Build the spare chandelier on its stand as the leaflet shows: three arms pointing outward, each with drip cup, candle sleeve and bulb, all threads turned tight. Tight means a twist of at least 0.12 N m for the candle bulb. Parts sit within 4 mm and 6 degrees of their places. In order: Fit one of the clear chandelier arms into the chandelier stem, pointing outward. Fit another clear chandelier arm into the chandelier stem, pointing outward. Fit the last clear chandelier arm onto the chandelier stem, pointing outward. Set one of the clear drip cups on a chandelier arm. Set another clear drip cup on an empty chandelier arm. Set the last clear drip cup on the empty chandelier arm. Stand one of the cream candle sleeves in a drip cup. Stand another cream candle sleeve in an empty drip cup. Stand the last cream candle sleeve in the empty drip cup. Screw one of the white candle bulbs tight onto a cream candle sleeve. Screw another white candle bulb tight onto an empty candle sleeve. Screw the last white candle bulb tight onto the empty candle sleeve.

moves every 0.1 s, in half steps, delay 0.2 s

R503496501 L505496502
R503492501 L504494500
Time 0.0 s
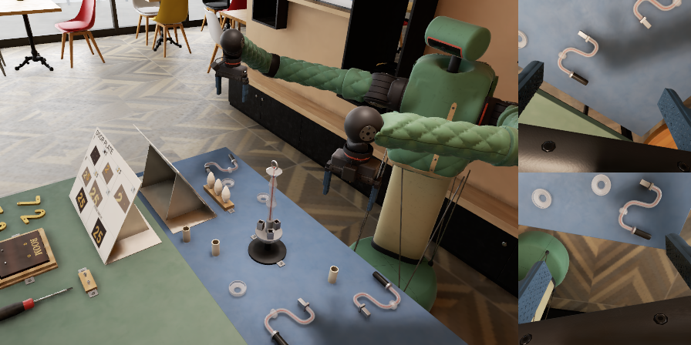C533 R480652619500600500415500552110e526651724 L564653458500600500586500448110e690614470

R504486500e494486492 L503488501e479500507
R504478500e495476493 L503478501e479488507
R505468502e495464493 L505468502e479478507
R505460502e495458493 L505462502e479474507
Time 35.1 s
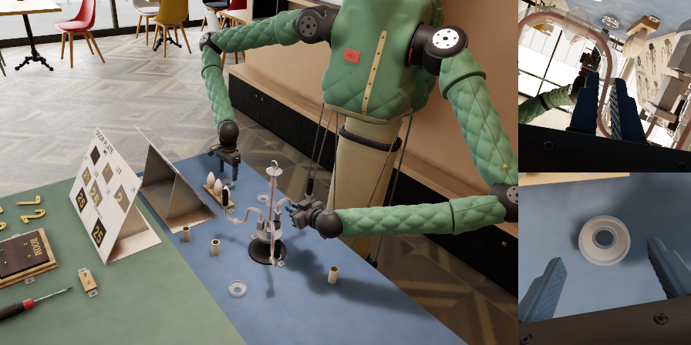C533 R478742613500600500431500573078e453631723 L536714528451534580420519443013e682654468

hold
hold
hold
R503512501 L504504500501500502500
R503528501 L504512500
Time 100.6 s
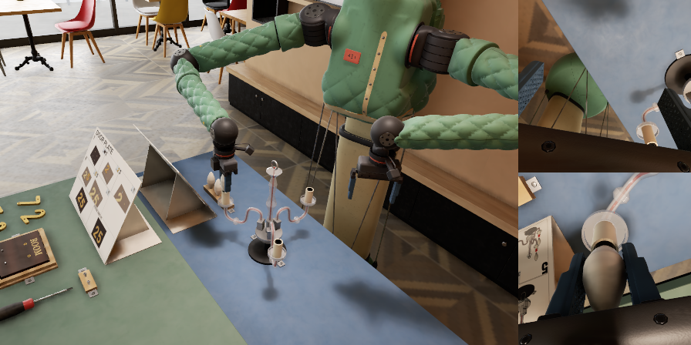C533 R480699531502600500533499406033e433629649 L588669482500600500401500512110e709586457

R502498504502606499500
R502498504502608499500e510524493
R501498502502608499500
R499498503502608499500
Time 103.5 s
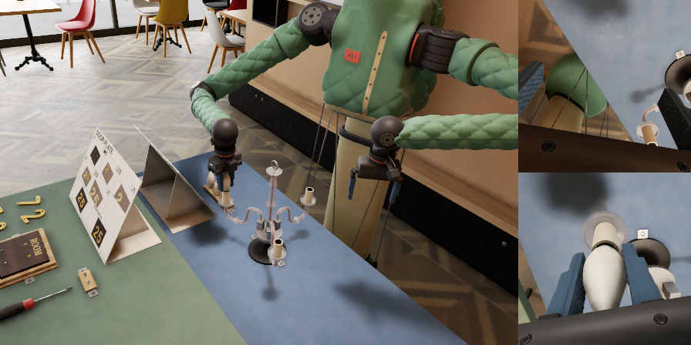C533 R480699532502600500573498568033e450663654 L588669482500600500401500512110e709586457

R501494502
R501478502e494492485
R501460502
R499448503
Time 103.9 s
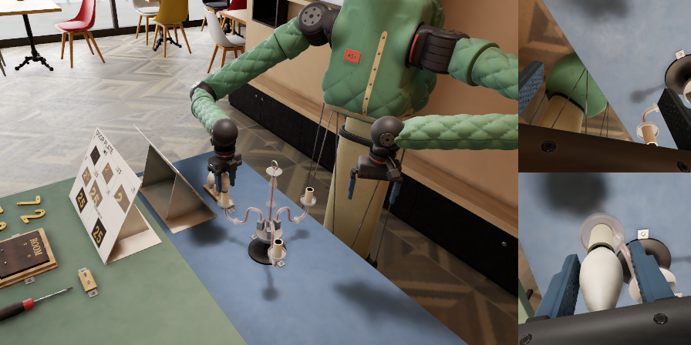C533 R480699532502600500574498567046e450664654 L588669482500600500401500512110e709586457

R500444504
R494444511
R485446526
R471456550500492500500
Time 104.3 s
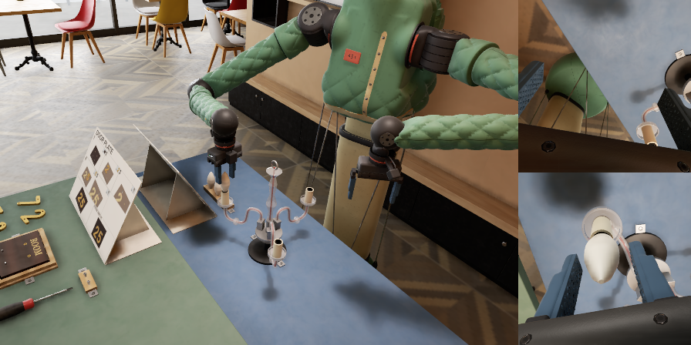C533 R480690532502600500574499567046e448660652 L588669482500600500401500512110e709586457

R460470574500482500500
R460492589500474500500e480454585
R466516593500468500508e486454593
R479538588501466502500e495464589
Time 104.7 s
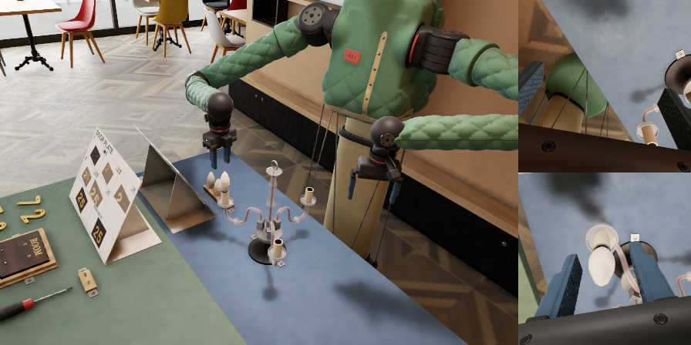C533 R474680542502600500569499572046e444653662 L588669482500600500401500512110e709586457

R489556579501468502500
R496566571500468500500
R504572568500466500500
R505574566500466500500
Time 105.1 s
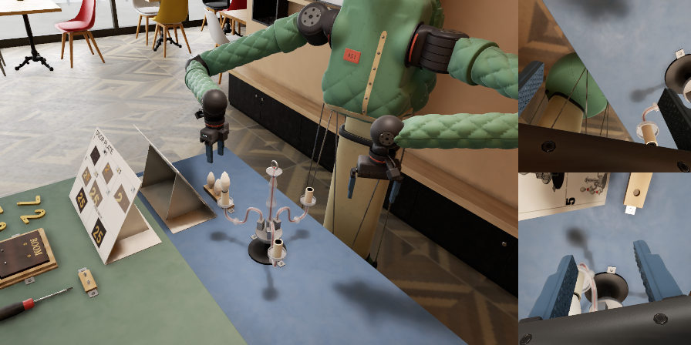C533 R469687559501600500552499586054e443644684 L588669482500600500401500512110e709586457

R504576564500466500500
R503576562500468500500
R504574559498470501500
R505568550498474501500
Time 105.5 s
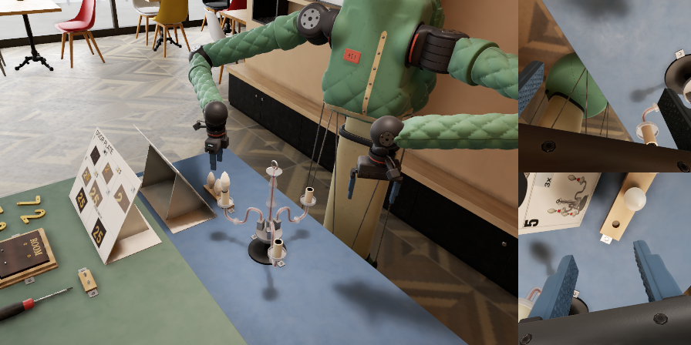C533 R469703574501600501528499596054e445639699 L588669482500600500401500512110e709586457

R503556536500482500500
R501542523500490500500
R502528514
R502514505
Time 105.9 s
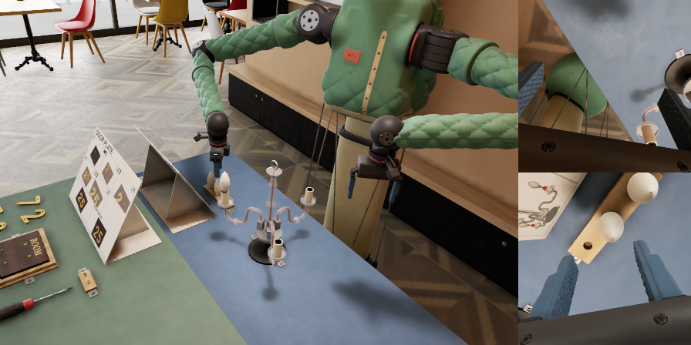C533 R469721586501600500506500600054e447636707 L588669482500600500401500512110e709586457

hold
R503496501
hold
hold
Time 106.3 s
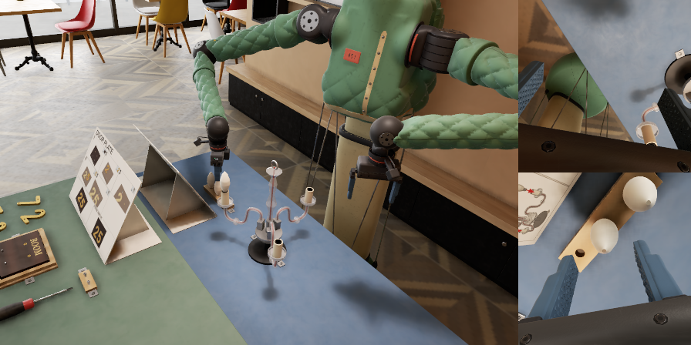C533 R469726588501600500504500600054e448637708 L588669482500600500401500512110e709586457

hold
R502496499
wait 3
R503514501501498502500
R503534501e502522484
R503548501
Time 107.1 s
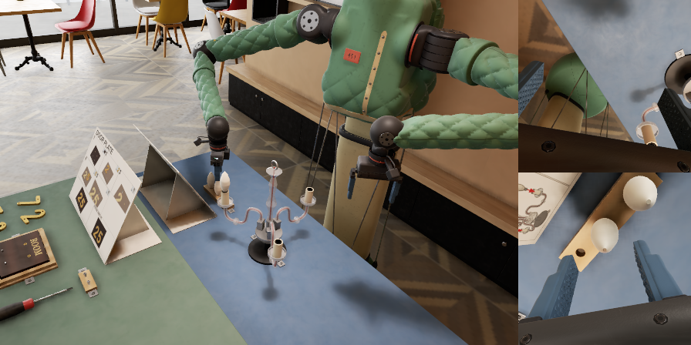C533 R469725588500600500504500600054e448637708 L588669482500600500401500512110e709586457

R502552499
R503554501
R501550502
R503540503
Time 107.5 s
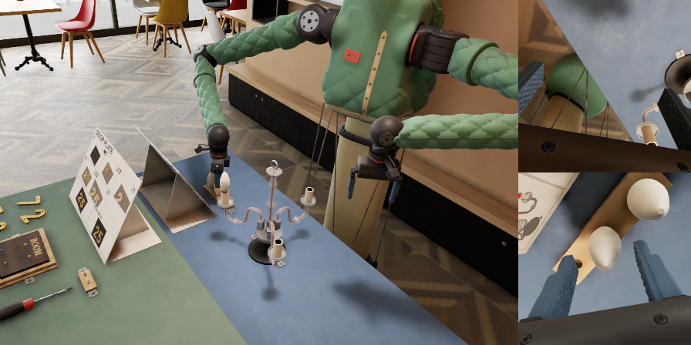C533 R469735587500600501503499600054e449641706 L588669482500600500401500512110e709586457

R503528501
hold
R503500501
R503498501500500500473
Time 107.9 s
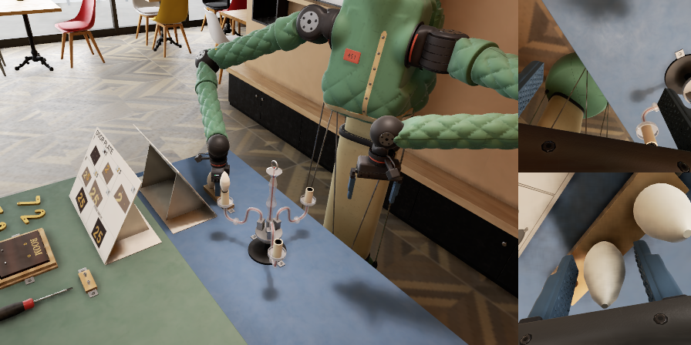C533 R469745588500600501503499600054e451646705 L588669482500600500401500512110e709586457

hold
hold
hold
hold
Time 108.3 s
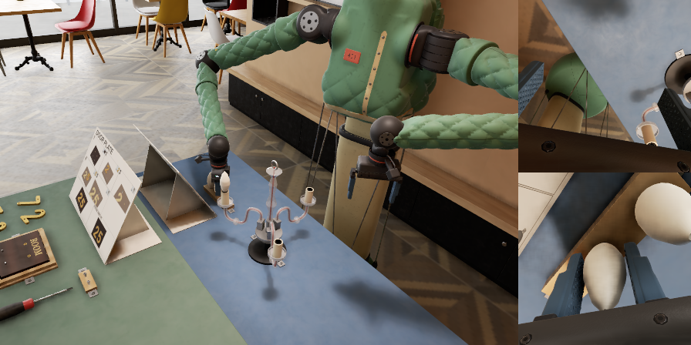C533 R470745588500600501503499600033e451646704 L588669482500600500401500512110e709586457

hold
R501476502
R503454501
R505434498500496500500
R509424496500490500500
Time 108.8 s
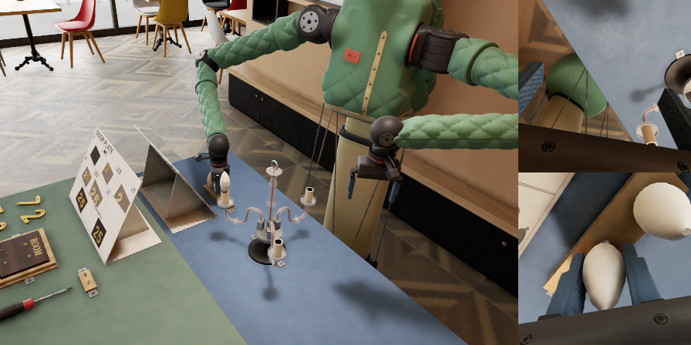C533 R469742588500600500503500600033e450646705 L588669482500600500401500512110e709586457

R520420491500478500500
R529424485500468500500
R533432481500464500500e486494473
R537442480502464499500e488502468
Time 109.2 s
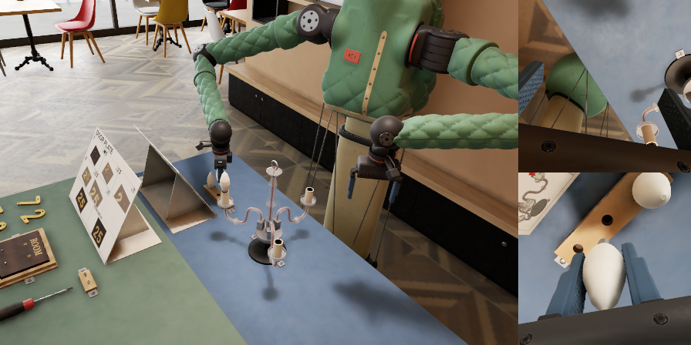C533 R472729586500600500494500600033e448640706 L588669482500600500401500512110e709586457

R540448476502464499500e489510465
R542452477500464500500
R544452476500464500500
R545454474500464500500
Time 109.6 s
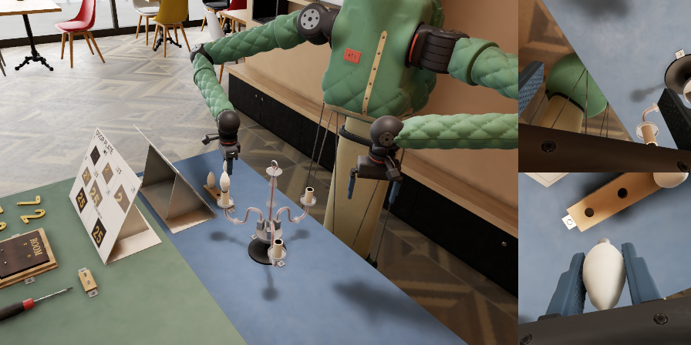C533 R480714581500600501464499593033e445638701 L588669482500600500401500512110e709586457

R549456472500462500500
R549458472500464500500
R549460472500464500500
R549460472500464500500
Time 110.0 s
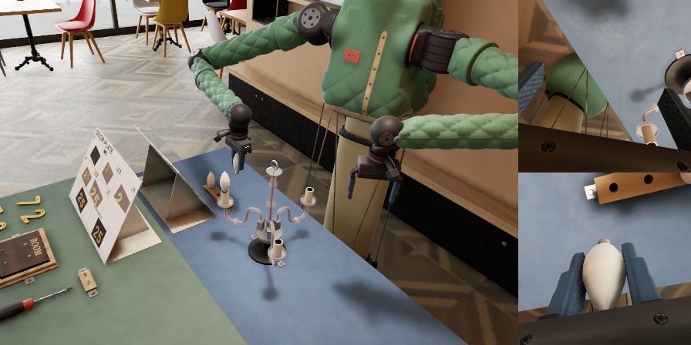C533 R490705575500600500439499579033e444642693 L588669482500600500401500512110e709586457

R549460472501464502500
R549460472501464502500
R549462472500464500500
R551462471500464500500
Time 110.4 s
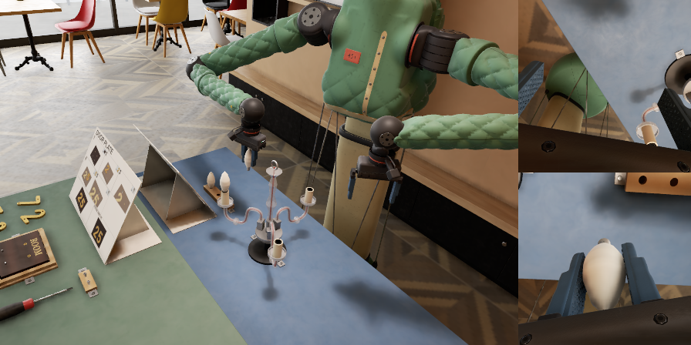C533 R501696568499600500420499559033e443646681 L588669482500600500401500512110e709586457

R551466471502464499500
R551468471502464499500
R552470469500464500500
R556474469500462500500e503508416
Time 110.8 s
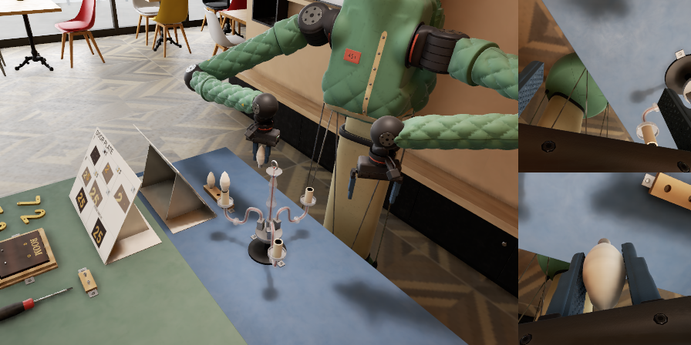C533 R512689561499600501406498535033e443651667 L588669482500600500401500512110e709586457

R559480470500464500500e494484411
R558484468500464500500e494480411
R558490468500462500500e504496415
R559496470499464498500e506492419
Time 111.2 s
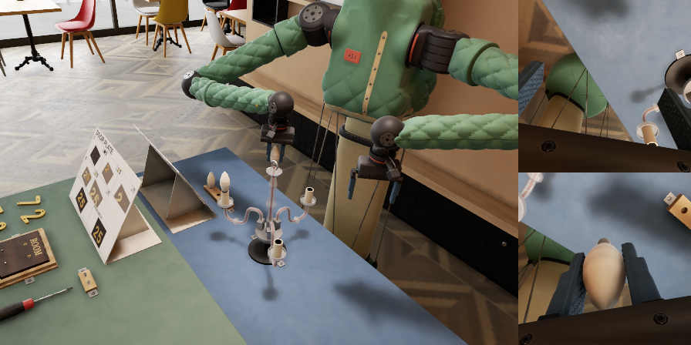C533 R522684555498600500401498511033e443651649 L588669482500600500401500512110e709586457

R560502472500464500500e503478416
R558504473500464500500e511486419
R560510472500464500500e518504427
R560514472499466498500
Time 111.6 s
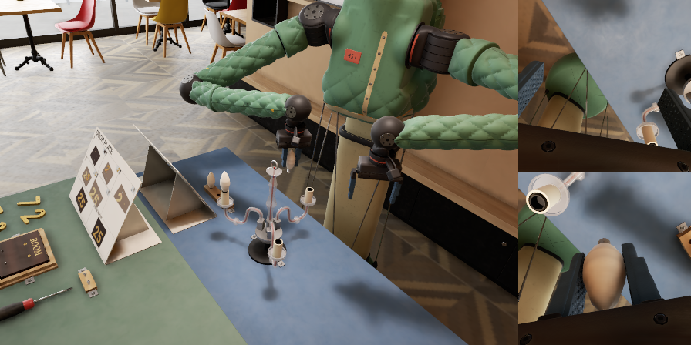C533 R536684547498600500402498482033e444648630 L589669482500600500401500512110e709586457

R558518473497472499500
R557524475498478501500
R541524484500488500500
R522520490
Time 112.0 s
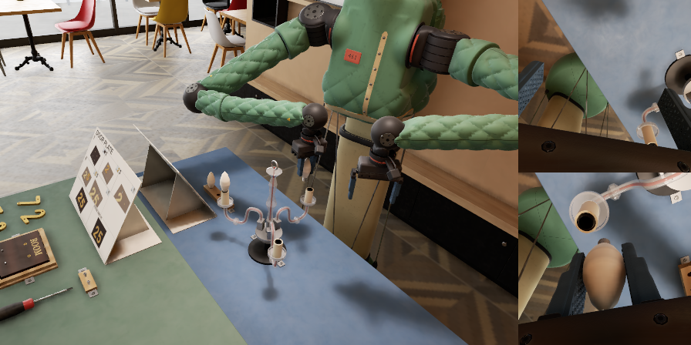C533 R549687540498600499409498458033e450651614 L589669482500600500401500512110e709586457

R508510499
R503502503
hold
hold
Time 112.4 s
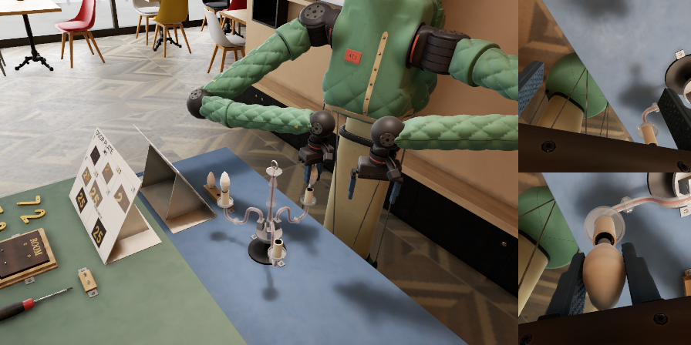C533 R555692537498600499412498453033e454654609 L589669482500600500401500512110e709586457

hold
hold
R498498505
hold
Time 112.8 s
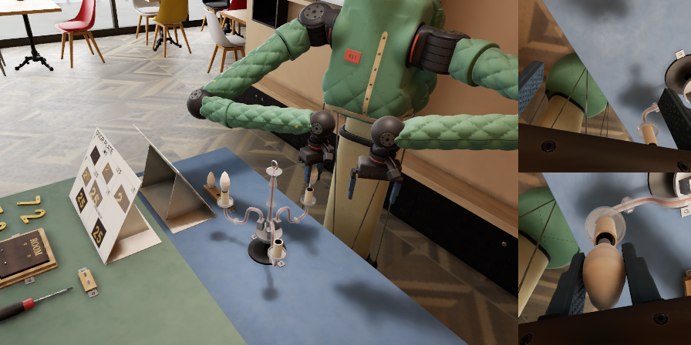C533 R555692537498600499412498453033e454654609 L589669482500600500401500512110e709586457

R498498505
hold
hold
hold
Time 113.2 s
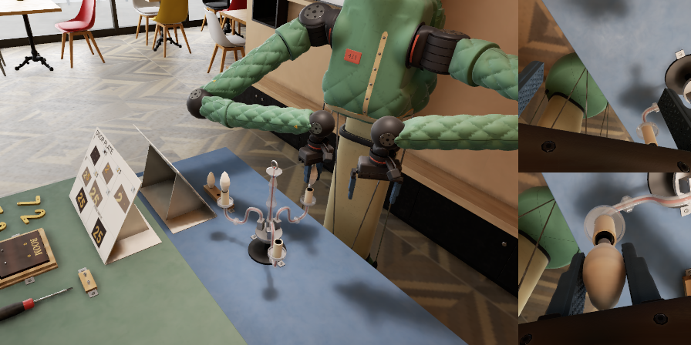C533 R555692538498600499412498453033e454654609 L589669482500600500401500512110e709586457

R501504502
R499510503499498503500
R499512503
R499510503500500500500
R499512503
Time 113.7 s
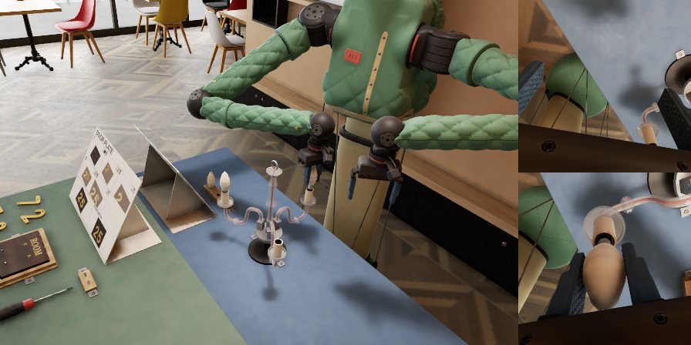C533 R555694538497600499412497452033e454654609 L589669482500600500401500512110e709586457

R499514503
R499508503
hold
hold
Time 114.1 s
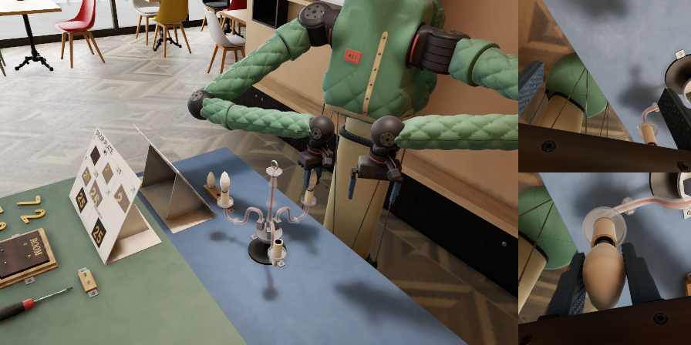C533 R555697538497600499412497453033e454656610 L589669482500600500401500512110e709586457

R498502501498544501500
R498504501497590499500
R498504501497604499500
R496504502497606499500e533556525
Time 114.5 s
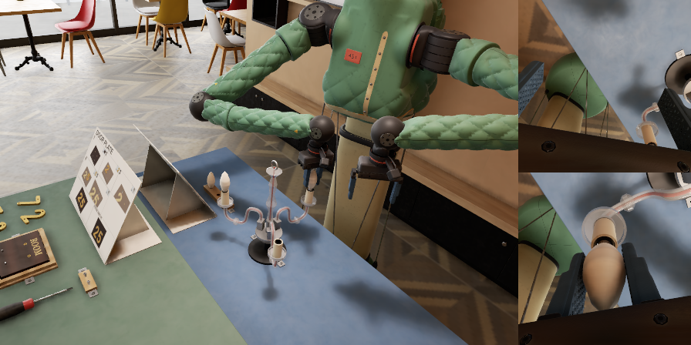C533 R555697538497600499406497465033e455658611 L589669482500600500401500512110e709586457

R496504502497606499500
R496504502497604499500
R496504502497608499500
R496504502497608499500
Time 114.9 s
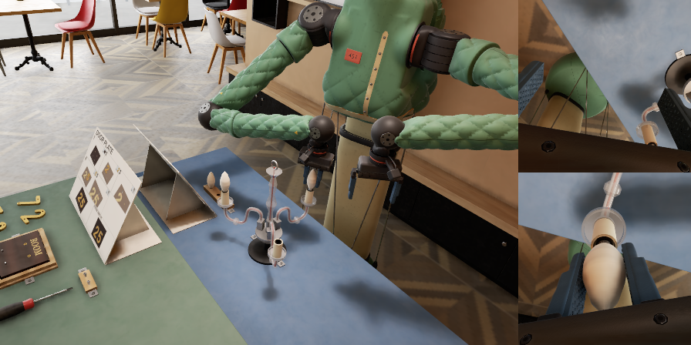C533 R555697538498600499414498550033e463671617 L589669482500600500401500512110e709586457

R496504502498606501500e554560524
R496504502498604501500e548550520
R496504502497606499500e530530513
R496504502497600499511e511510504
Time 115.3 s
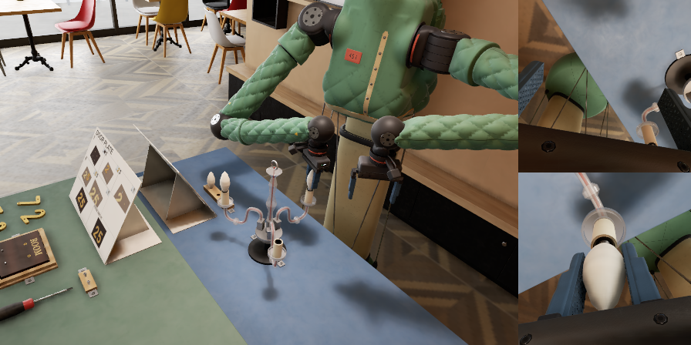C533 R555697538498600500467500594033e474685623 L589669482500600500401500512110e708586457

R496504502498562501500
Re500500496
hold
R502494504500494500500
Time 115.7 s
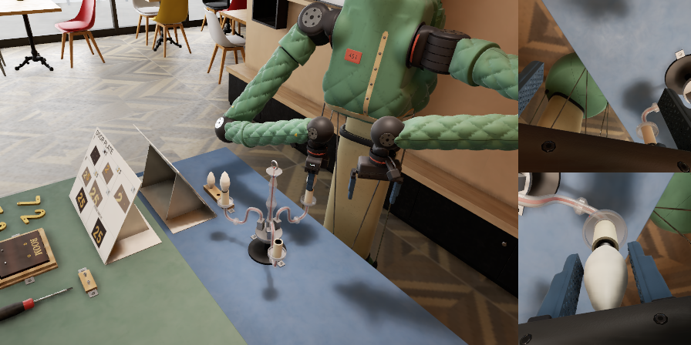C533 R555698538498600499532501595044e478689626 L589669482500600500401500512110e708586457

R502496504500456500500
R502496504501416502500e449444474
R497498503503398501500
R497498503504398500500
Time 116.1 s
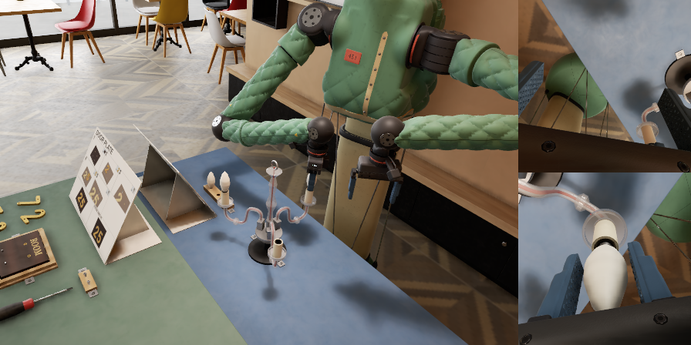C533 R555698538498600499509501600044e476687624 L589669482500600500401500512110e709586457

R499498503503396501500e451434467
R501496502502396499500
R501496502504396498500
R500496504503396501500
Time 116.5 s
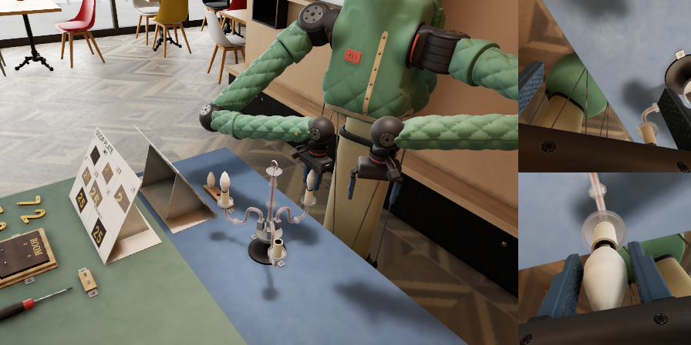C533 R555698538497600499444499583044e464672618 L588669482500600500401500512110e709586457

R500496504503398501500
R499498503503398501500e469438470
R499498503503398501500
R499496503503396501500
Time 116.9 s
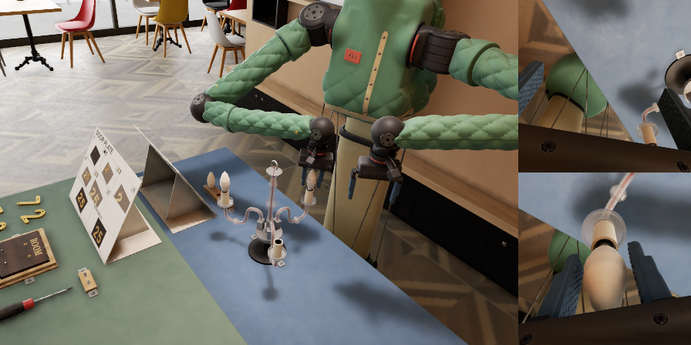C533 R555698538497600499400497508044e456660612 L589669482500600500401500512110e709586457

R501496502504396500500
R501498502504396500500
R499498503502396499500e483440475
R500496504502396499500
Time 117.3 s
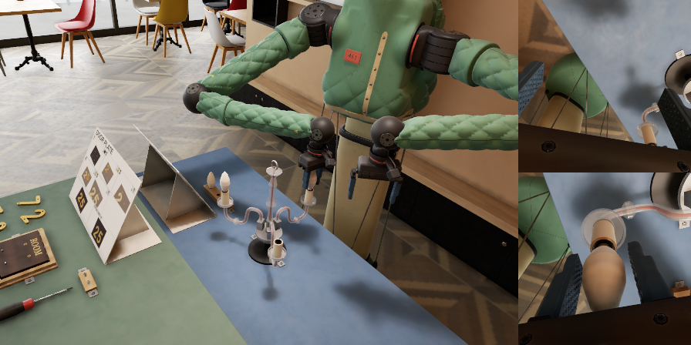C533 R555698537497600499425497434044e451647606 L589669482500600500401500512110e709586457

R500496504503394501500
R502498504503396501500
R501496502503396501500
R499496503503398501500
